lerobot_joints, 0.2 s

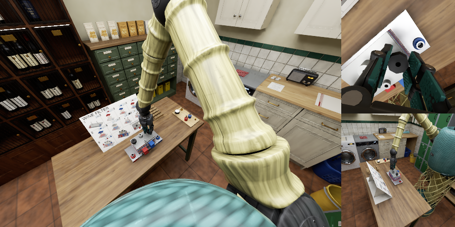R joints 130 -2 15 113 150 21 75, 653 -77 148, 0 0 -100, -57 -82 0, 31. Torso joints 821. Base. Camera 126 -32 813, 66 -27 -70, -38 -92 0
{"j1.pos": 130.2, "j2.pos": -2.1, "j3.pos": 15.4, "j4.pos": 112.9, "j5.pos": 150.0, "j6.pos": 20.7, "j7.pos": 74.6, "grip.pos": 28, "t1.pos": 821.2, "forward.pos": 0.0, "left.pos": 0.0, "turn_left.pos": 0.0}

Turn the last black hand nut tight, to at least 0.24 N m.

{"j1.pos": 130.1, "j2.pos": -2.3, "j3.pos": 15.4, "j4.pos": 112.7, "j5.pos": 150.1, "j6.pos": 21.2, "j7.pos": 74.7, "grip.pos": 39, "t1.pos": 821.2, "forward.pos": 0.1, "left.pos": 0.0, "turn_left.pos": 0.0}
